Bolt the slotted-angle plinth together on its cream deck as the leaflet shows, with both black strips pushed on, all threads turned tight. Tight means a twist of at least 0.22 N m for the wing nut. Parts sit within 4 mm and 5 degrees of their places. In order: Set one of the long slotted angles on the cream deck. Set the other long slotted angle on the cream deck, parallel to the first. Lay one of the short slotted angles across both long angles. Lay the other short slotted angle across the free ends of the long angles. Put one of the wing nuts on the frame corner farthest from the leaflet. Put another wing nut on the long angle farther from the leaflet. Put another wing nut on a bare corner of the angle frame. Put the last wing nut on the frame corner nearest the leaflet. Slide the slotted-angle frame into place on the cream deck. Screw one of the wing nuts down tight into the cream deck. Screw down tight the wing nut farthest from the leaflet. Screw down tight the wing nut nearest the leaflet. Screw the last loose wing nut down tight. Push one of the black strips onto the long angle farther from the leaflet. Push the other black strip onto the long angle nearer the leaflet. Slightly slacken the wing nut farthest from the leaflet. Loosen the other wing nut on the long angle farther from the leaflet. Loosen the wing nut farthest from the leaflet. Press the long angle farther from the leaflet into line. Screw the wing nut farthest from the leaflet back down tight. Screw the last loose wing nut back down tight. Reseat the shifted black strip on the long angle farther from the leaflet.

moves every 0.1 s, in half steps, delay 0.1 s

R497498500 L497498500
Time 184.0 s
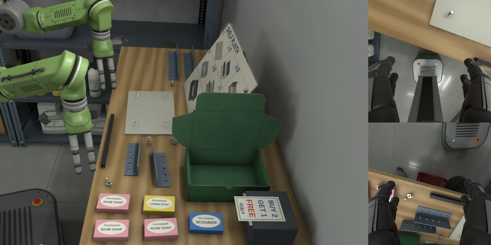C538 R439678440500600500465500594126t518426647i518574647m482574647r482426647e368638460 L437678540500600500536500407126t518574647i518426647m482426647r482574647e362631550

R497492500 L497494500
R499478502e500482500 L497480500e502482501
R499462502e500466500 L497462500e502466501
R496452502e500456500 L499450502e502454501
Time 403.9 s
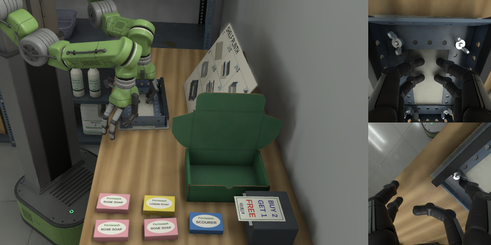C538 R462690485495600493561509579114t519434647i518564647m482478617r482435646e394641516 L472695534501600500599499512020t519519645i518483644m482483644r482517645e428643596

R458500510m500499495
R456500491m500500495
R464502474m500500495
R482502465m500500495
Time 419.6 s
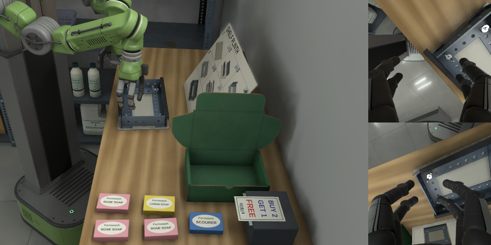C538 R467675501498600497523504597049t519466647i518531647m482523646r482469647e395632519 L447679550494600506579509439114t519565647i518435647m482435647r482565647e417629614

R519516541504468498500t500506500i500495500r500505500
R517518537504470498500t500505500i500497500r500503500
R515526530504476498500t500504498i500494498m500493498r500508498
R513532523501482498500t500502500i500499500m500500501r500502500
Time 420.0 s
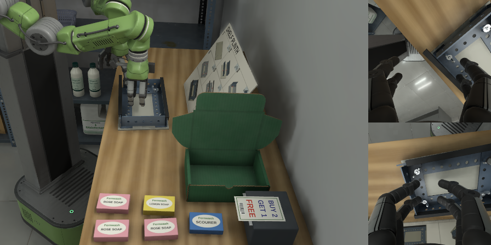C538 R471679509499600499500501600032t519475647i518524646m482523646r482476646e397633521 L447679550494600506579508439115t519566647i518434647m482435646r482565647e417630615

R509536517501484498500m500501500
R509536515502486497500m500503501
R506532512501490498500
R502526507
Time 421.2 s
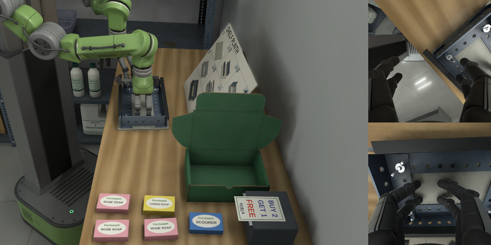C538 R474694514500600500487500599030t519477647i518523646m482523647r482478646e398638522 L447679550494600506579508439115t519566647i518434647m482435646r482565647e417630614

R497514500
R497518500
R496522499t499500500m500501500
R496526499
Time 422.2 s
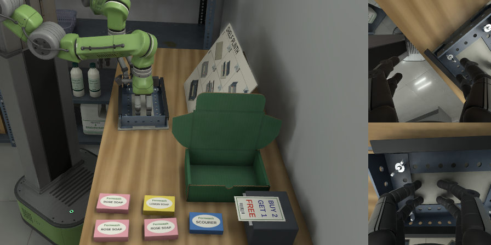C538 R475695513501600500487500599025t519479645i518520645m482519645r482482645e398638522 L446679550494600505579508439115t519566647i518434647m482435646r482565647e417630614

R492520507502500501500t500504501i500498501m500498500r500501500 L503500500
Rt500500502i500503502m500504502r500495502 L504500501
Rt500498502i500505502m500506502r500493502
Ri500506502m500507502r500494502
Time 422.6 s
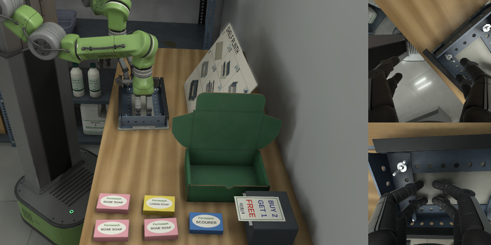C538 R475695513501600498487502599015t519482644i518513643m482512644r482487644e398638523 L447679550494600506579508439115t519566647i518434647m482435646r482565647e417630614

Rt500498502i500506502m500507502r500494502
Ri500506502
Rt499499501i500506502m500506502r500495501 Lr500491501
R493522502r500495501 Lr500483503
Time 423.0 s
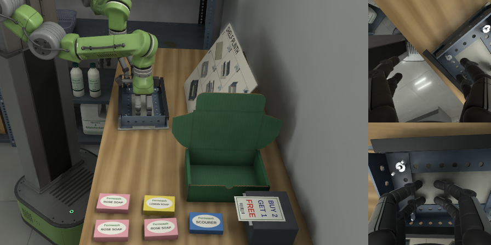C538 R475695513501600498487502599019t519480645i518515644m482516644r482484645e398638523 L447679550494600505579508439115t519566647i518434647m482435646r482565647e417630614

Rt500498501m500505502 Lr500483502
Ri500506502 Lr500483501
Lr500483500
Lr500483499
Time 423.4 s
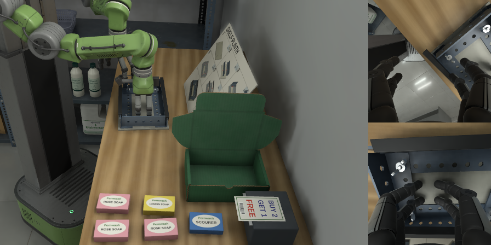C538 R475695513501600499487501599020t519480645i518516644m482516644r482482645e398638523 L447679550494600505579508439115t519566647i518434647m482435646r482547649e417630614

L501500498r500483498
Lr500484497
Lr500484496
Lr500484496
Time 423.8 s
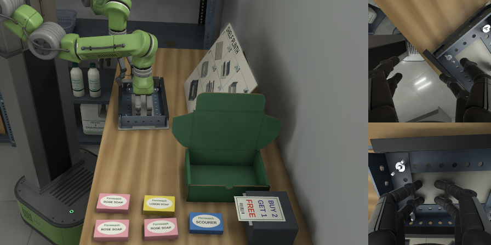C538 R475695513501600499487501599021t519480645i518516644m482517645r482482645e398638523 L447679550494600505579508439115t519566647i518434647m482435646r482529648e417630614

Lr500485495
Lr500485494
Lr500486493
Lr500486492
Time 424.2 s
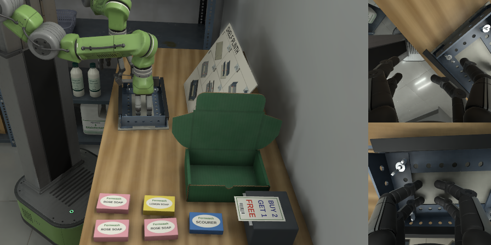C538 R475695513501600499487501599021t519480645i518516644m482517645r482482645e398638522 L447679550494600505579508439115t519566647i518434647m482435646r482508642e417630614

Lr500487492
L500500500r500487491
Lr500488490
Lr500489490
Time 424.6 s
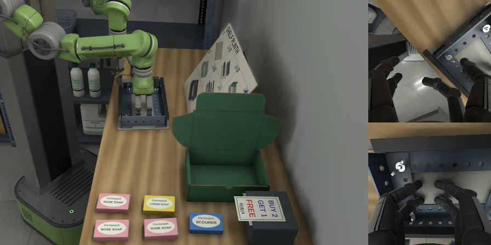C538 R475695513501600499487501599021t519480645i518516644m482517645r482482645e398638522 L447679550494600505579508439115t519566647i518434647m482435646r482492632e417630614

Lr500491490
Lr500494492
L501502498500500503500r500496493
L504508498498500512500r500498494
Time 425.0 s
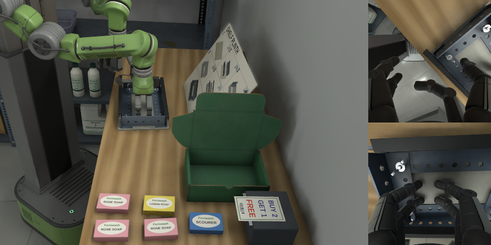C538 R475695513501600499487501599021t519480645i518516644m482517645r482482645e398638522 L447679550494600505579508439115t519566647i518434647m482435646r482480620e417630614

L507516501497500520500r500499494
L509526502496500525500r500499495
L507532501496500525500r500499495
L506530499497500520500r500499495
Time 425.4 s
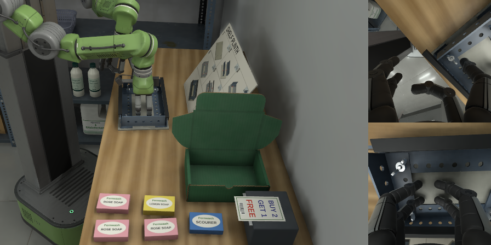C538 R475695513501600499487501599021t519480645i518516644m482517645r482481645e398638522 L448682550482598504577517439115t519566647i518434647m482435646r482478613e418631612

L504522498499500514500r500500495
L490512490r500500495
L474504482r500500495
L460500486r500500495
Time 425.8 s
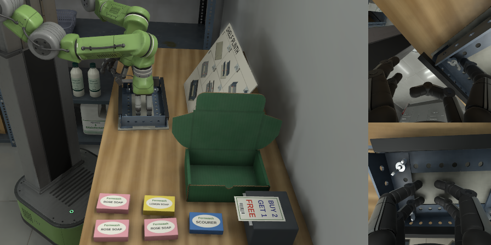C538 R475695513501600499487501599021t519480645i518516644m482517645r482482645e398638522 L447687549471596503575525439115t519565647i518434647m482435646r482477607e420632609

L456500501r500501495
L468500518r500501495
L485502532t499496501r500501495
L503502535
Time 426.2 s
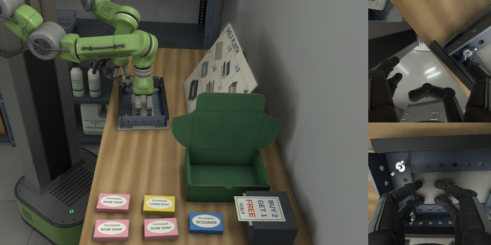C538 R475695513501600499487501599021t519480645i518517644m482517645r482481645e398638522 L440687548472596503575524439119t519570646i518434647m482435646r482478601e417633613

L518502532
L535502520
L547502505
L544502486
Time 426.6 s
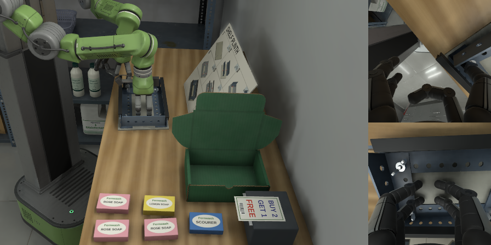C538 R475695513501600499487501599021t519480645i518517644m482517645r482481645e398638522 L442687554471596502575524438113t517564647i518434647m482435646r482478597e415632615

L531502471
Ri500505502 L504500463
Rt500499501i500504502r500498501 L480500464
L463500479
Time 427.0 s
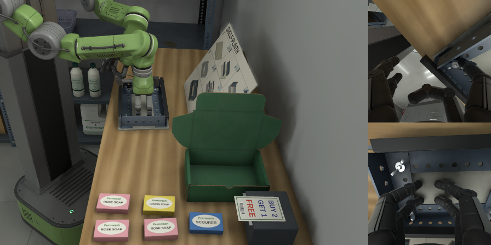C538 R475695513501600499487501599021t519479645i518517644m482517645r482481645e398638522 L447687550471596503575525439112t519562648i518434647m482435646r482478597e419632609

Rm500504501 L455500495
L465502515
L482502532
L501502537
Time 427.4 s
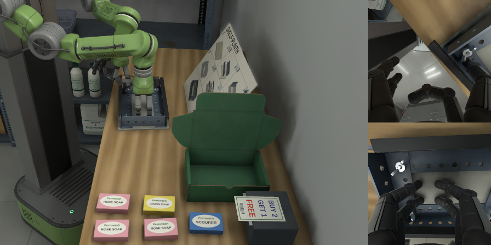C538 R475695513501600499487501599021t519480645i518517644m482517645r482481645e398638522 L440687549472596503575524439119t519569646i518434647m482435646r482478597e417634612

Rr500498501 L515502532
L534502522
L546502506
L544504486502498497500
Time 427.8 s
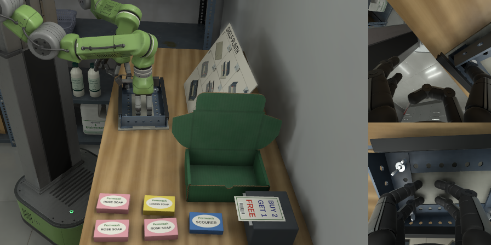C538 R475695513501600499487501599021t519480645i518517644m482518645r482481645e398638522 L441687555471596502575524438114t517564647i518434647m482435646r482478597e415632615

L531504471502498491500
Rt500500501i500503501m500502501r500499501 L506504464500500490500
Rr500500501 L485504465500500490500
L474506474500500490500
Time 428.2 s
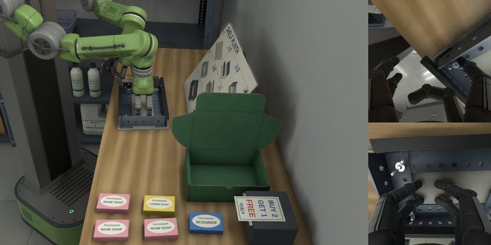C538 R475695513501600499487501599021t519479645i518517644m482518645r482481645e398638522 L447688551475597503576522439112t519562648i518434647m482435646r482478597e418633611

L474506487499502492500
Ri500503502r500499501 L477506500501502496500
Rm500502501r500498501 L479504507
Rt500499501i500504502m500503501 L483504509
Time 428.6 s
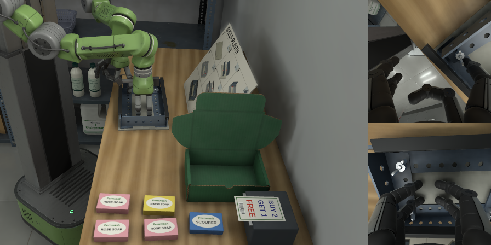C538 R475695513501600499487501599021t519480645i518517644m482518645r482481645e398638522 L442689548481598504578517439119t519570646i518434647m482435646r482478597e418635613

Rm500503502 L484506510
L484506510
Rt500498502r500497502 L484506510
Ri500505502 L487506510
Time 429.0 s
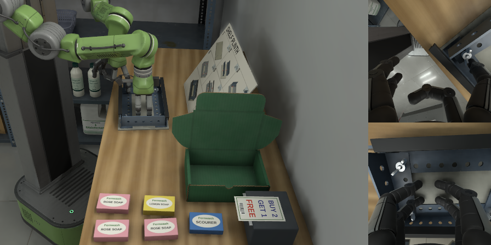C538 R475695513501600499487501599021t519480645i518517644m482518645r482481645e398638522 L440690549482598503578516439126t519577643i518434647m482435646r482478597e416635615

L487508510
Rm500503501 L487508510
L487506510
Rr500496501 L490506510
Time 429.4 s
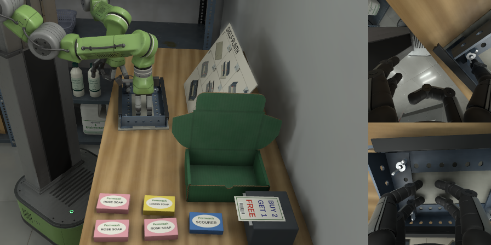C538 R475695513501600499487501599021t519480645i518518645m482519645r482482645e398638522 L439690550482598503577516439126t519580642i518434647m482435646r482478597e416635617

hold
L491506508
hold
R492522504 L492506507
R492506504 L497504500
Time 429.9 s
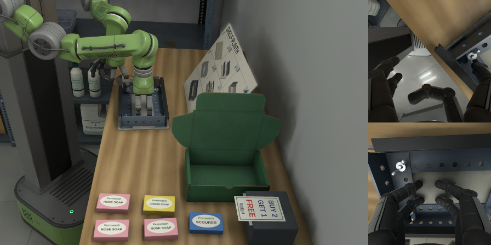C538 R475695513501600499487501599021t519480645i518518645m482519645r482481645e398638522 L439690550482598503577516438126t519581641i518434647m482435646r482478597e416635617

R492484504 L505500494
R493452502 L514492488
R496424499t500499500i500502501m500502501r500498501 L518486487
R494428501 L512474489
